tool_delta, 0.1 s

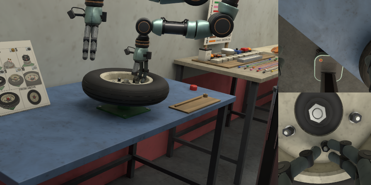R 33 382 1554, 0 100 0, 47 0 88, 10, tips 0 -14 145, 12 13 146, -12 13 147. L -138 213 1212, 0 100 0, -1 0 100, 126, tips 0 75 145, 12 -74 147, -12 -74 147. Base. Camera 528, 2 27 96, 100 -9 0

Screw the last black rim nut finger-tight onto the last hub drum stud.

R499500500500500442501t500500500i500500500m500499500 L500500500 B500500500
